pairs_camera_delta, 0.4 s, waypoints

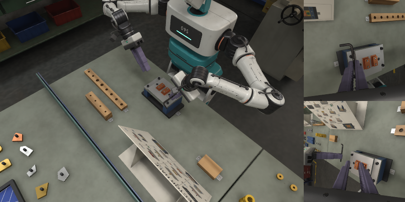R -30 -160 1015, 44 84 31, -50 -6 86, 26. L 103 -23 1015, -28 27 92, -61 -79 5, 6. Base. Camera 983, 1 -58 -82

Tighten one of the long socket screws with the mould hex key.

R: position x=+22 y=+40 z=+13 | L: position x=-38 y=-67 z=+44 rotation rx=+16.6 ry=-11.9 rz=+8.1 grip=-6 | base forward=+0 left=+0 turn_left=+0.0
